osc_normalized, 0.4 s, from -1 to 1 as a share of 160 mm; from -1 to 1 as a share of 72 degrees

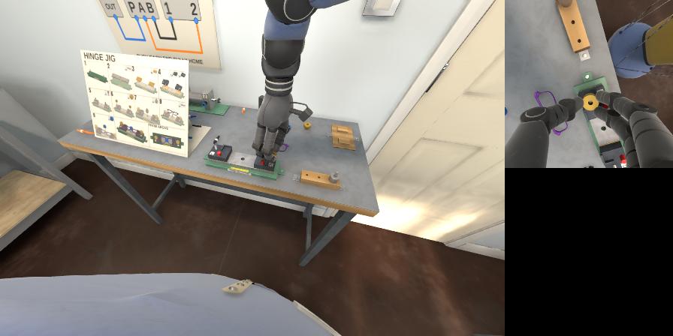R 500 113 82, -1 -2 -100, -96 27 0, 18, tips 0 -20 176, 15 21 177, -15 20 178. Base. Camera 128 28 426, 61 25 -75, 38 -93 0

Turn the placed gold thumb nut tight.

[-0.004, -0.008, 0.001, 0.006, -0.008, -0.568, 0.95, 0.000, 0.000, 0.000, 0.000, 0.000, 0.000, 0.000, 0.000, 0.000, 0.000, 0.000, 0.000]
